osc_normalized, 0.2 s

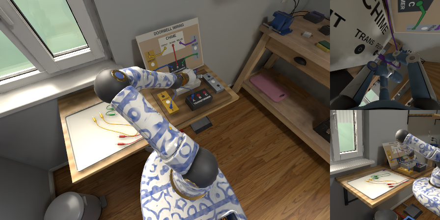R 545 -268 929, 45 -74 -50, 23 -45 86, 17, tips 0 28 102, 11 3 137, -11 2 137. Base. Camera 6 126 1539, 51 -19 -84, -35 -94 0

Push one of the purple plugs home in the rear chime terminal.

[-0.008, 0.020, -0.004, 0.000, 0.000, 0.000, 0.97, 0.000, 0.000, 0.000, 0.000, 0.000, 0.000, 0.000, 0.000, 0.000, 0.000, 0.000, 0.000]
